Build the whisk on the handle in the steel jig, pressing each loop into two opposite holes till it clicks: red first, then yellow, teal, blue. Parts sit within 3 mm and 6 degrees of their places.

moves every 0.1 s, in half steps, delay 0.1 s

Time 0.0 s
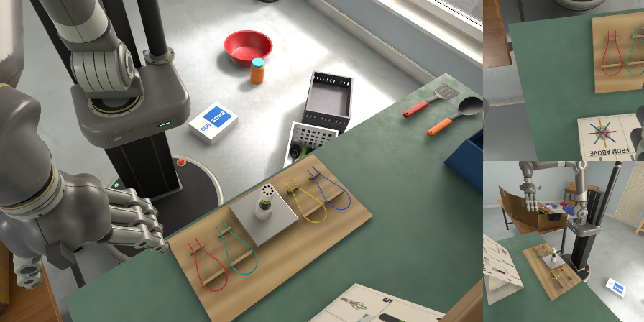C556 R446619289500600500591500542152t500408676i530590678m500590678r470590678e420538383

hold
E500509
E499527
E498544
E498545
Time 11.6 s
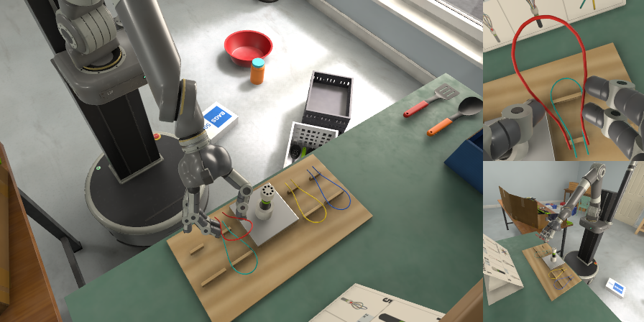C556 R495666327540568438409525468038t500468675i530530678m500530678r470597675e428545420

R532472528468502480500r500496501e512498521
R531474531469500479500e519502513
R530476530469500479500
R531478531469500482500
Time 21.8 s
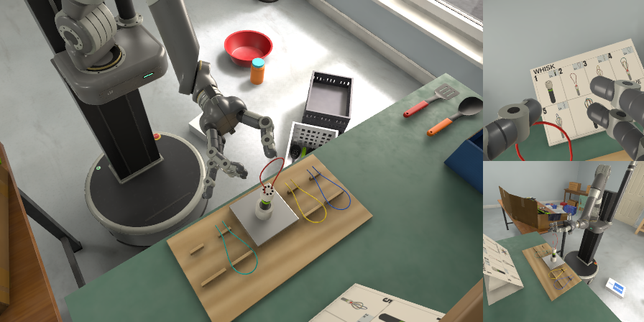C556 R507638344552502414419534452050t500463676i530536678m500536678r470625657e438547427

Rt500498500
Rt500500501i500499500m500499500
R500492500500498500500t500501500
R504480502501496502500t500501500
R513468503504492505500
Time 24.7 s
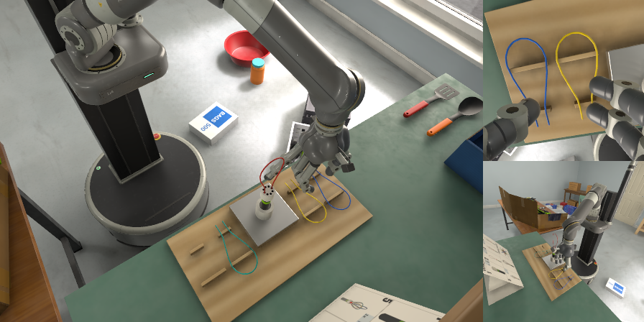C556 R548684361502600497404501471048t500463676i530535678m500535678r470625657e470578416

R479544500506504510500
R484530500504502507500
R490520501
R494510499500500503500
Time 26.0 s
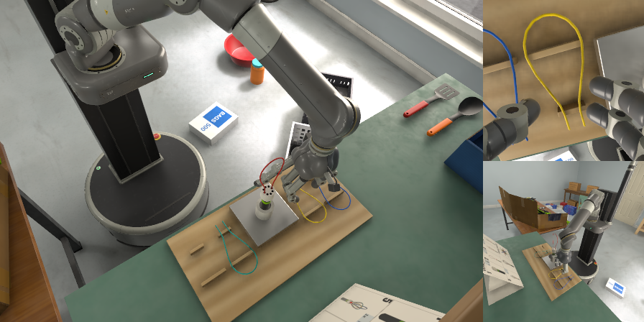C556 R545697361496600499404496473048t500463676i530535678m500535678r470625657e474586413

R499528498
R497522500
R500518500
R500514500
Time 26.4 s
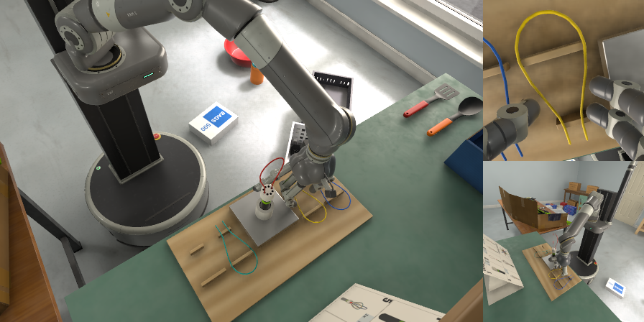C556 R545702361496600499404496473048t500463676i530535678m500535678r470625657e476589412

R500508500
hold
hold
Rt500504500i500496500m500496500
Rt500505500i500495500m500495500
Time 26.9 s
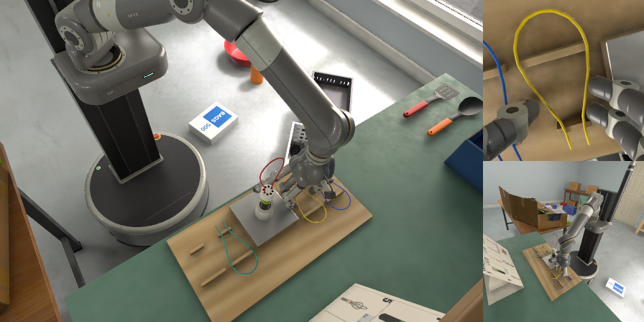C556 R545703361496600499404496473045t500464676i530532678m500533678r470625657e476589412

Rt500505500m500495500
Rt500505500i500495500m500495500
R500500500t500501500i500495500m500495500
Rt500501500i500499500m500499500
Rt500504499i500498499m500498499r500497502
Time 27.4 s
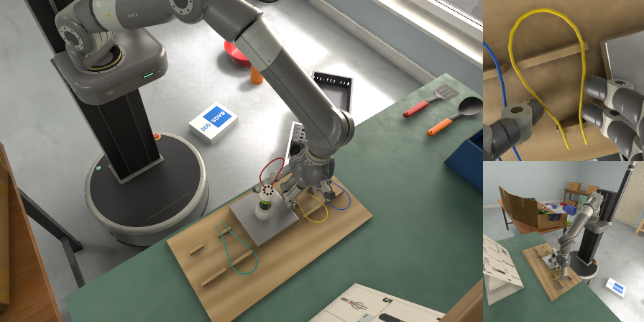C556 R545703361496600499404496473039t500467676i530529678m500529678r470624657e476589412

Rt500508498i500497499m500496499r500493506
R500498500t500509497i500495498m500495498r500493506
R500486503500500497500t500508498r500492506
R499472506502500496500t500508498i500494498m500494498r500492506
R498456507502498496500r500492506
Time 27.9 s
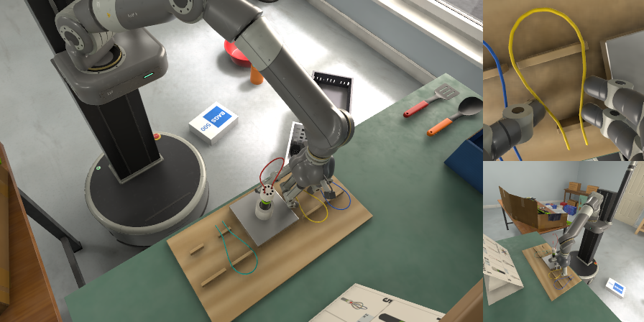C556 R545701361498600499404497473036t500469675i530529678m500529678r470616664e474586413

R499442508503498495500i500494499m500494499r500492505
R500418513506498492500r500492505
R497400515510496487500r500492505
R496388517511494483500r500492505
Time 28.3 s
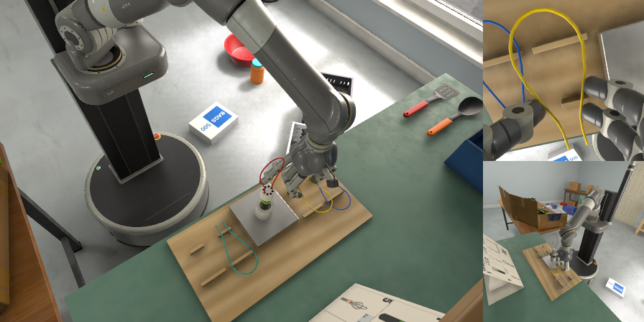C556 R545683364505600504404506471036t500469675i530528678m500529678r470605671e467575414

R494386518513492481500r500492504
R493386516515492477500
R492388515517490473500r500496502
R488386510518486469500r500497501
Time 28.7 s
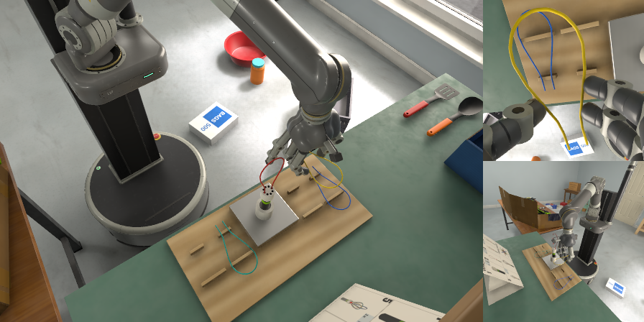C556 R544657368522596514409526467036t500469675i530528678m500529678r470597675e453561414

R485386510519484466500
R481390505518482462500
R477394501515478459500
R475402495511476457500
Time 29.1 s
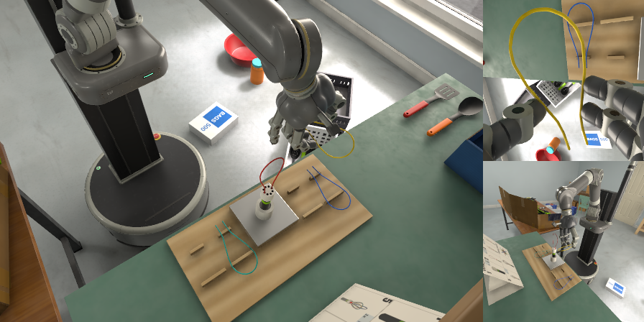C556 R541635370543586528423551461036t500469675i530528678m500529678r470595676e436551412

R477414491508476454500
R478426487506474454500
R477438482501472455500
R478452480497474456500
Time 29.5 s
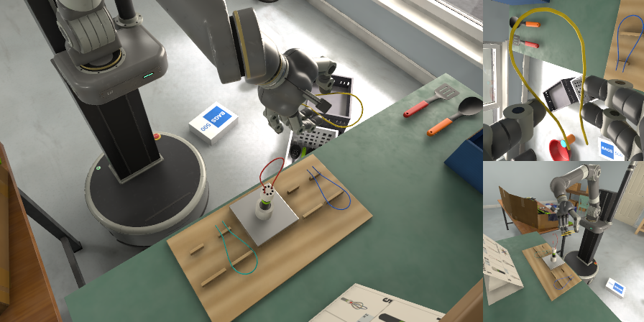C556 R537616368562567541453573450036t500469675i530528678m500529678r470595676e426548409

R478464477494474455500
R478478474491474455500e474516454
R480490470490476456500
R479500468487480456500
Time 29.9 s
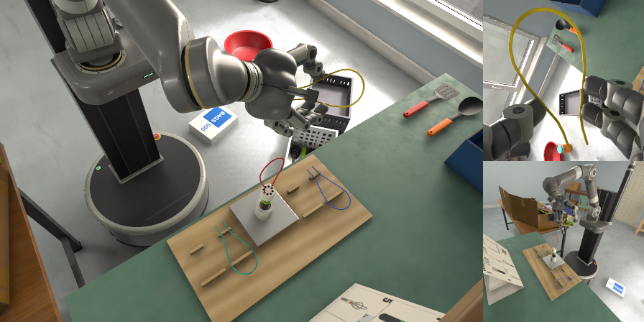C556 R532609363573547550491579439036t500469675i530528678m500529678r470595676e420551400

R479508468486482455500
R477518467483484454500
R476526462481486453500
R473532465480490454500
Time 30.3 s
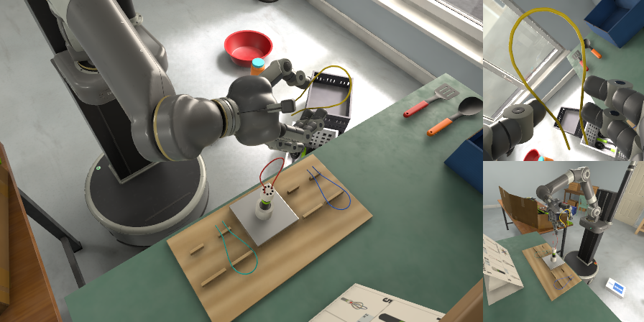C556 R527612355579525556529565430036t500469675i530528678m500529678r470595676e415557389

R470538465480494457500
R469540469482498460500
R470540470486500465500
R471536475487502472500
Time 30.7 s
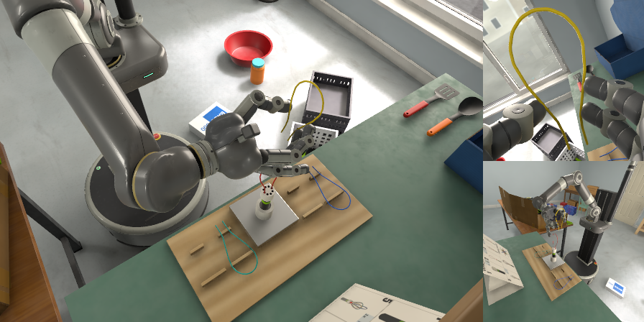C556 R520620348583508555548542423036t500469675i530528678m500529678r470595676e409566377

R473530481490502479500
R478520487495502488500
R485514492498502494500
R493508498
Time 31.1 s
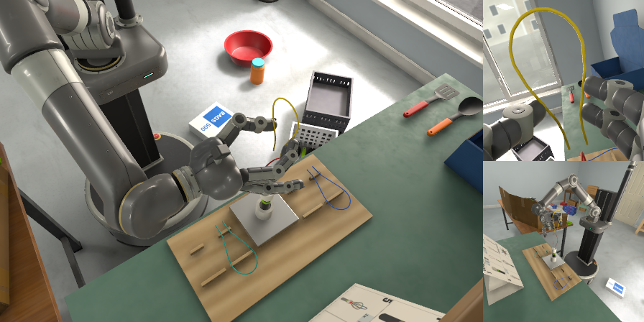C556 R515624344584501554550532420036t500469675i530528678m500529678r470595676e405570373

hold
hold
hold
R500504500500502500500
R500510500498504501500
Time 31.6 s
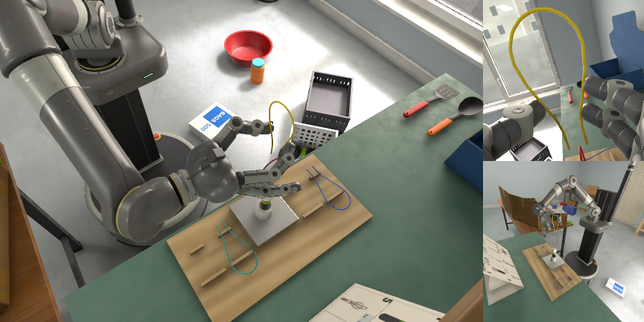C556 R515625344585501553550532420036t500469675i530528678m500529678r470595676e405571372

R500522500
R498534501
R500546500
R500554500
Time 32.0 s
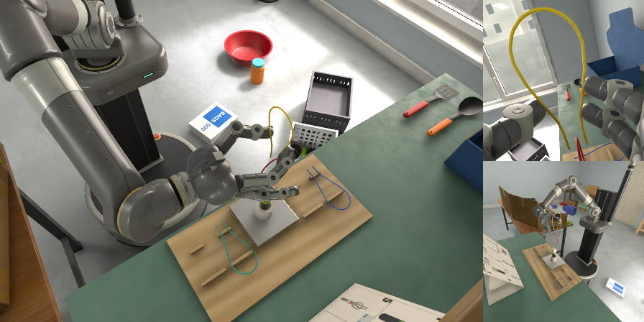C556 R515631344585502552549532419036t500469675i530528678m500529678r470595676e405573370

R500558500
R500562500
R500562500
R501558502
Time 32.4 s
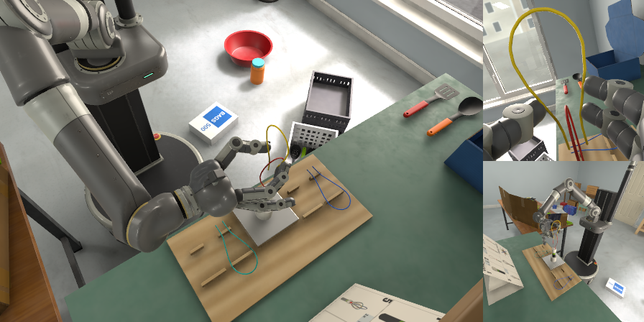C556 R515644344585502552549532419036t500469675i530528678m500529678r470595676e406581365

R501550502
R500542500
R500532500
R500526500
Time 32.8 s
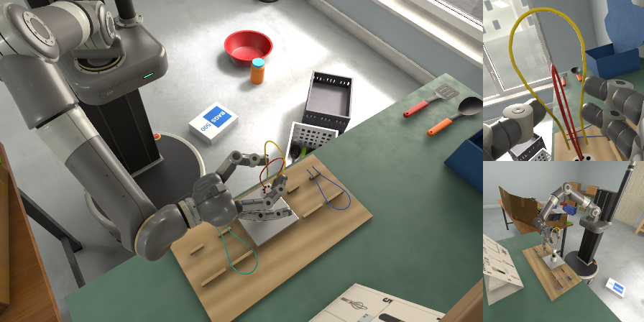C556 R515656344585502552549532419036t500469675i530528678m500529678r470595676e407588361

R500518500
R500510500
hold
R498502501
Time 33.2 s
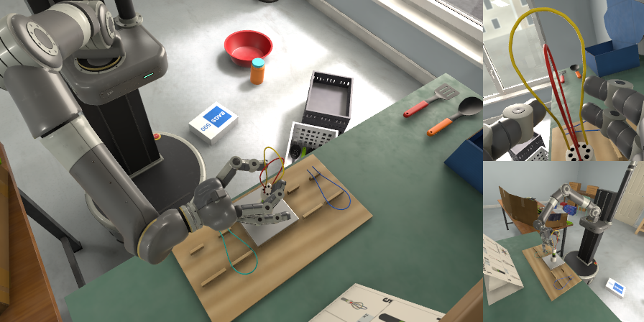C556 R515659344585502552549532419036t500469675i530528678m500529678r470595676e407589361

hold
hold
hold
R500504500
R501508502502502499500
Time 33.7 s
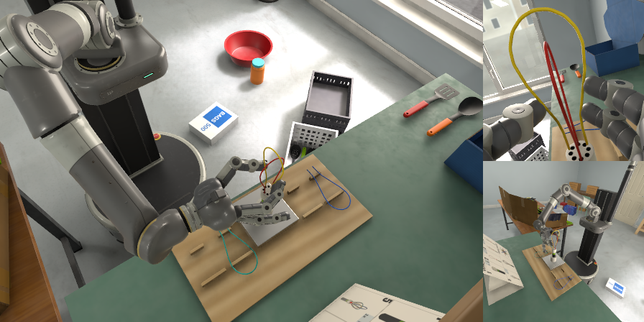C556 R515659344585502552549532419036t500469675i530528678m500529678r470595676e407589361

R501508502
R500506500
R500506500
R500508500
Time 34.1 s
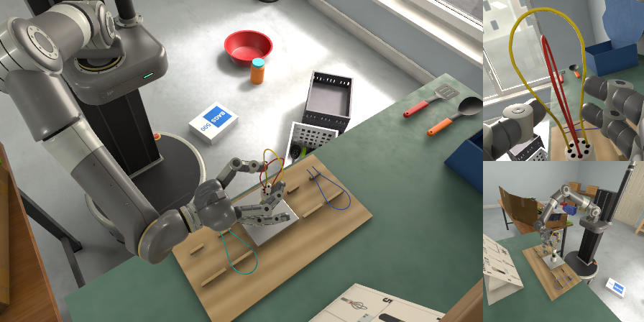C556 R515661345586501551548533419036t500469675i530528678m500529678r470595676e407591360

R500508500
R500510500
R500510500
R500510500
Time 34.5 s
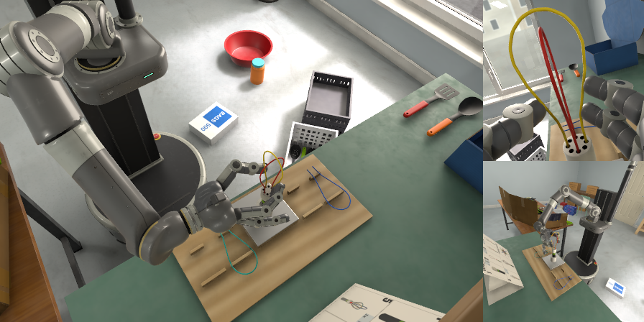C556 R515663344586501551548532419036t500469675i530528678m500529678r470595676e407592359

R500508500
R500504500
R500502500
hold
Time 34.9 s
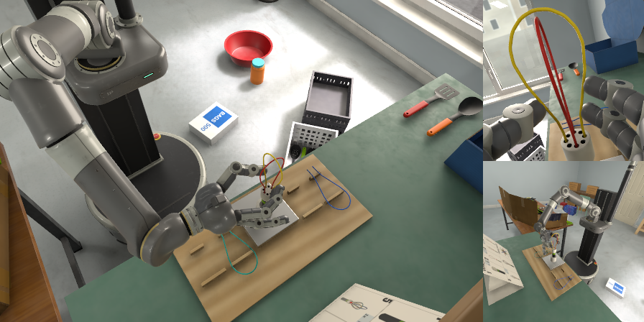C556 R515664345586501551548532419036t500469675i530528678m500529678r470595676e407593359

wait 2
Rt500503499i500496499m500497499
Rt500501500i500499500m500499500
Rt500498500i500502500m500502500
Rt500497500i500503500m500503500
Rt500496500i500504500m500504500
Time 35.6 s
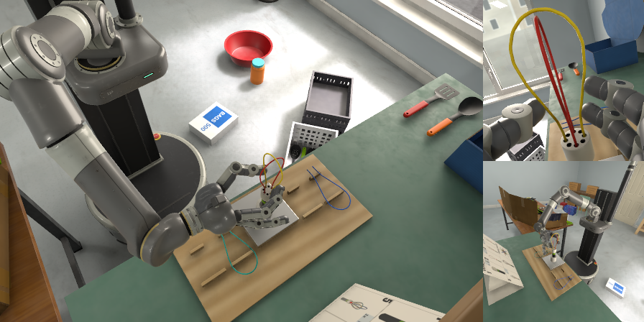C556 R515664344586501551548532419040t500467676i530530678m500531678r470595676e407593359

Rt500495500i500506500m500505500r500508496
Rr500519490
Rt500497500i500503500m500503500r500520488
Rr500518488
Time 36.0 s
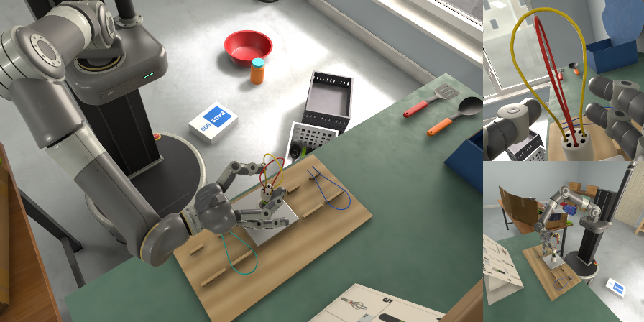C556 R515664344586501551548532419049t500463676i530536678m500535678r470611668e407593359

Rr500512490
R496498498r500509493
R491496495
R484490490r500503498
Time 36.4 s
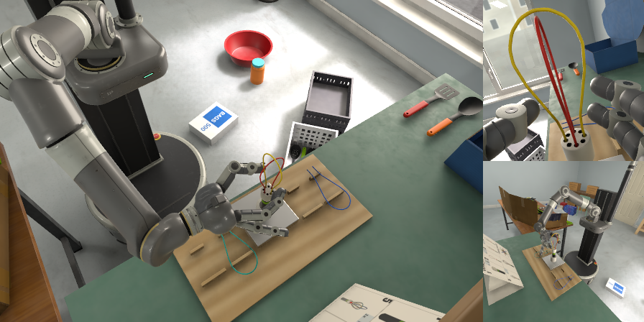C556 R515664344586501551548532419050t500462676i530536678m500536678r470623658e407593359

R477478485
R475460482
R476442481
R487424482
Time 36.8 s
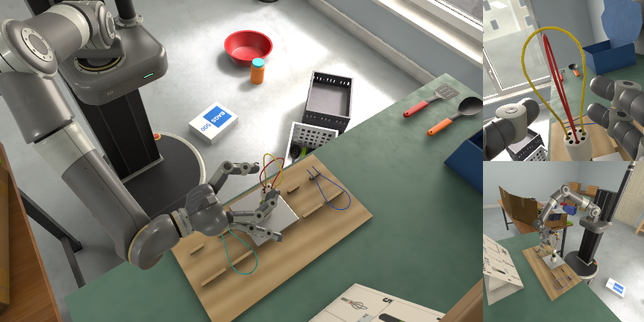C556 R510657341586501551548533419050t500462676i530536678m500536678r470625657e403588361

R502414483
R521416485500500500500
R542428488
R553452495
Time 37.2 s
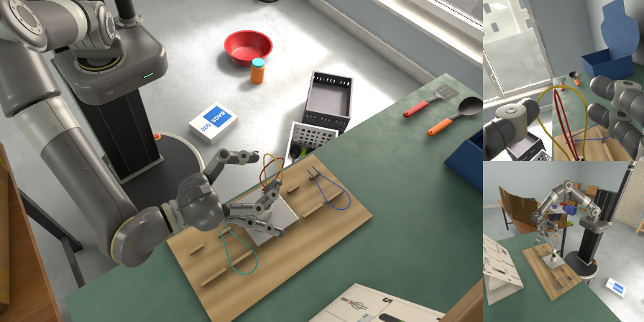C556 R512639337586502551548533418050t500462676i530536678m500536678r470625657e405580366

R554482499
R544506500
R527518501
R511520501
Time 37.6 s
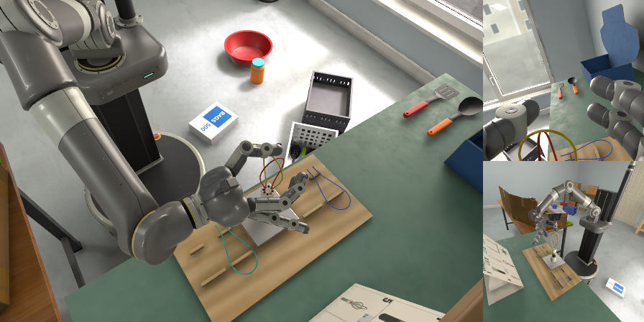C556 R523637337586502552548533419050t500462676i530536678m500536678r470625657e411582365

R503518500
R500516500
R498514501
R498514501
